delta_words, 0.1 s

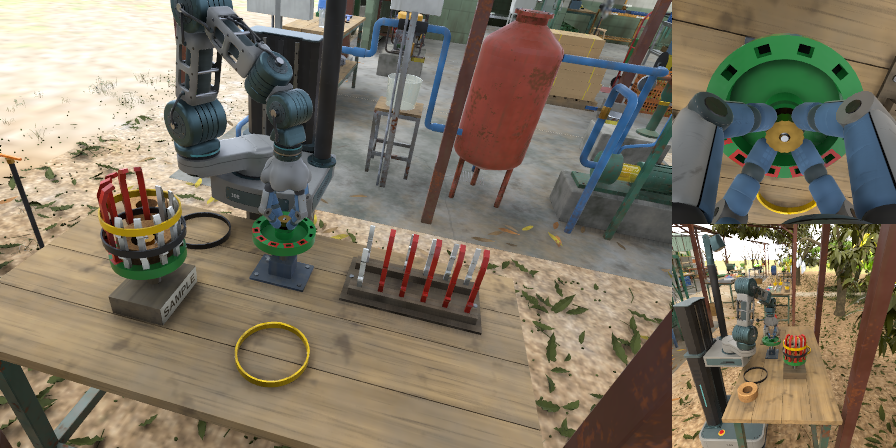R -64 543 809, 0 100 0, 69 0 -72, 26, tips 0 -22 157, 23 0 157, 0 23 157, -22 0 158. Base. Camera 714, 6 56 83, 99 -10 0

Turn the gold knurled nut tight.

R up 1 near 1 cw 29 close 15t500507496i489500495m500487495r513500494 B500500500
